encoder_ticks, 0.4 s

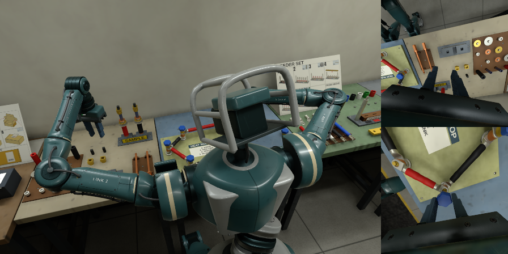R joints 112 55 -103 122 -77 88 -17, 377 -207 102, 1 0 -100, 99 -14 1, 34. L joints 153 72 -124 92 109 -116 -7, 371 449 267, 0 -1 -100, 43 90 -1, 33. Torso joints 269. Base. Camera -394 220 822, 77 -15 -62, -23 -97 -6
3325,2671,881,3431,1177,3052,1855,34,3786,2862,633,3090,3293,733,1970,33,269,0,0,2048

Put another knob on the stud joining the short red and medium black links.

3320,2655,882,3420,1175,3047,1860,22,3786,2862,633,3090,3293,733,1970,33,269,0,0,2048
